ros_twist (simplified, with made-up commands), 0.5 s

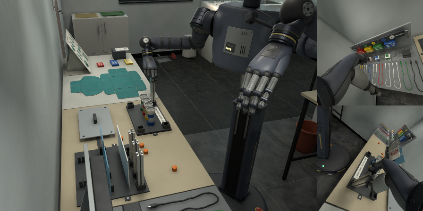R 140 -503 979, 0 1 -100, 49 87 1, 18, tips 14 31 123, 23 64 125, 6 64 125, -10 43 56, -22 42 51. L 599 330 1325, 0 0 -100, -100 0 0, 96, tips 15 12 123, 21 -106 124, 4 -106 125, -13 -107 122, -28 -104 102. Base. Camera 1202 595 1638, -63 -62 -48, -70 71 1

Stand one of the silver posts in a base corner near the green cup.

right_twist: {linear: {x: 0.000, y: 0.001, z: -0.036}, angular: {x: 0.00, y: 0.00, z: 0.00}}
right_gripper: {position: 0.003}
right_thumb: {thumb_x: 0.004, thumb_y: 0.002, thumb_z: -0.002}
right_index: {index_x: 0.000, index_y: 0.000, index_z: 0.000}
right_middle: {middle_x: 0.000, middle_y: 0.000, middle_z: 0.000}
right_ring: {ring_x: 0.000, ring_y: 0.000, ring_z: 0.000}
right_little: {little_x: 0.000, little_y: 0.000, little_z: 0.000}
left_twist: {linear: {x: 0.000, y: 0.000, z: 0.000}, angular: {x: 0.00, y: 0.00, z: 0.00}}
left_gripper: {position: 0.096}
left_thumb: {thumb_x: 0.000, thumb_y: 0.000, thumb_z: 0.000}
left_index: {index_x: 0.000, index_y: 0.000, index_z: 0.000}
left_middle: {middle_x: 0.000, middle_y: 0.000, middle_z: 0.000}
left_ring: {ring_x: 0.000, ring_y: 0.000, ring_z: 0.000}
left_little: {little_x: 0.000, little_y: 0.000, little_z: 0.000}
cmd_vel: {linear: {x: 0.000, y: 0.000}, angular: {z: 0.000}}
